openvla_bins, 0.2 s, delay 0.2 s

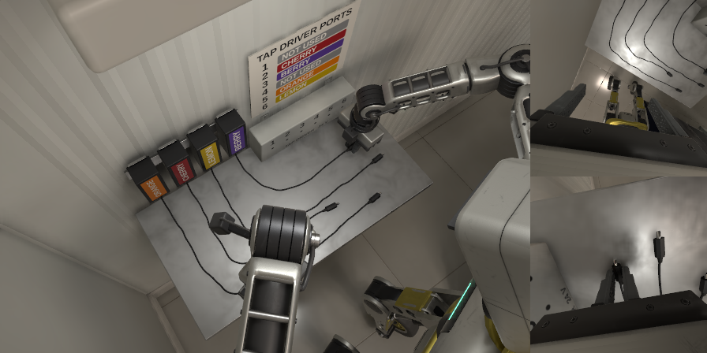R 237 -84 1076, 0 40 92, 62 72 -32, 14. L 17 148 635, 0 40 92, 63 -71 31, 110. Base. Camera 967, 0 -40 -92

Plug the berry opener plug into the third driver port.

128 126 123 128 127 126 0 128 128 128 128 128 128 255 128 128 128
